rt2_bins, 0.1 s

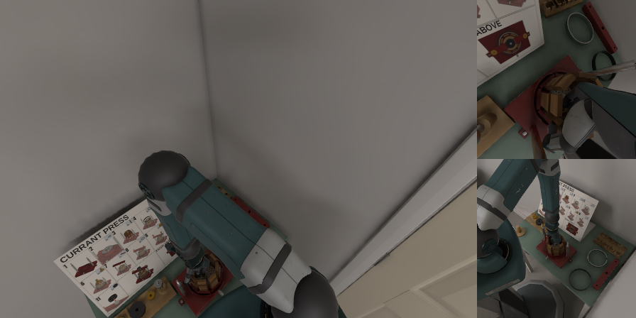R 323 197 77, -36 49 -80, 32 -74 -59, 12, tips 16 24 108, 19 57 107, 6 44 66. Base. Camera 15 142 1014, 64 -26 -72, -38 -93 0

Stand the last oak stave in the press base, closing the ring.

0 128 128 128 128 128 128 255 128 128 128 128 128 128 128 128 128 128 128 128
